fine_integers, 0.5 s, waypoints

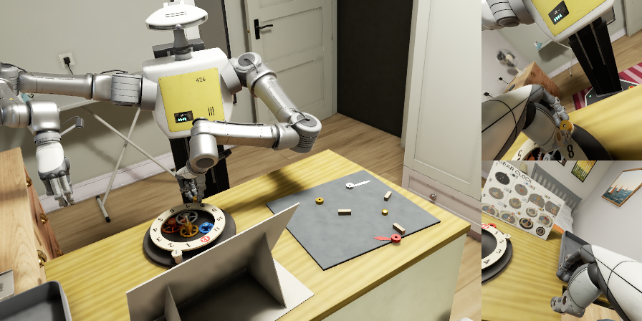R 522 -418 209, 0 1 -100, 100 0 0, 38, tips 14 23 134, 26 78 135, 7 78 136, -11 43 71. L 442 -75 61, -1 -1 -100, 87 49 -2, 16, tips 16 -33 133, 26 -65 135, 7 -65 135, -11 -46 60. Base. Camera 1544 -125 762, -86 17 -48, 25 96 -11
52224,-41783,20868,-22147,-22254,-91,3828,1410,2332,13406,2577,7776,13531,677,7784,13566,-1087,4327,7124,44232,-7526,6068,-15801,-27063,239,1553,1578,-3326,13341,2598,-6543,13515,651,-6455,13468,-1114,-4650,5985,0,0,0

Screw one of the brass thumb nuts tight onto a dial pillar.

52217,-41771,20881,-22181,-22239,-99,3840,1425,2331,13410,2578,7813,13527,675,7856,13562,-1084,4331,7046,44215,-7526,6047,-15862,-27025,225,2532,1488,-2695,13359,2635,-7281,13552,667,-7233,13502,-1113,-4602,6132,-7,-5,-2
